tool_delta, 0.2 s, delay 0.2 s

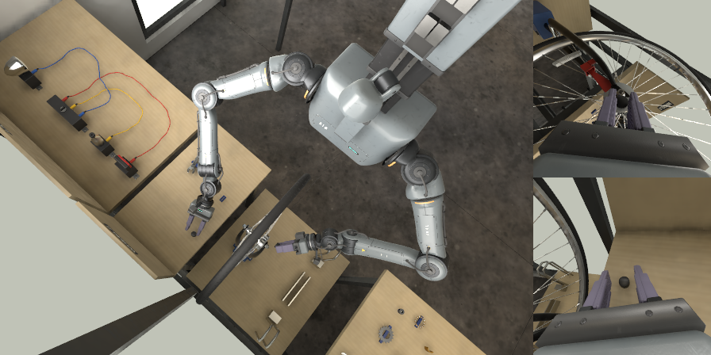R -151 1395 166, -34 58 -74, -91 0 41, 42. L 208 1338 90, -87 47 -13, -38 -82 -43, 23. Base. Camera 1458, 11 95 28, 99 -11 0

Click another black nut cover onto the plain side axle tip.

R476497532499500501500 L501500499500500500477 B500500500
